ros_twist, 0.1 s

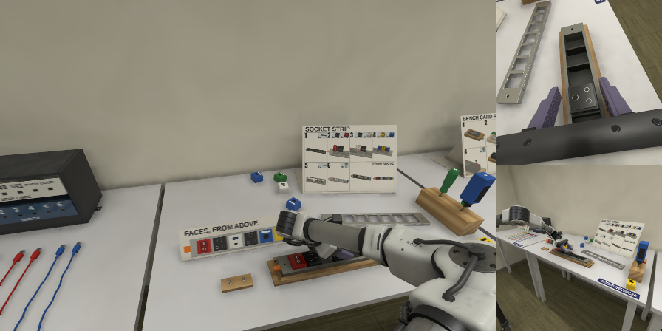R 648 -396 70, -1 -81 -59, -100 1 1, 58. Base. Camera 258 -19 646, 83 -18 -53, -21 -98 0

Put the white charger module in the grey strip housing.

twist: {linear: {x: 0.074, y: 0.070, z: 0.132}, angular: {x: 0.01, y: 0.08, z: -0.17}}
gripper: {position: 0.068}
cmd_vel: {linear: {x: 0.000, y: 0.000}, angular: {z: 0.00}}
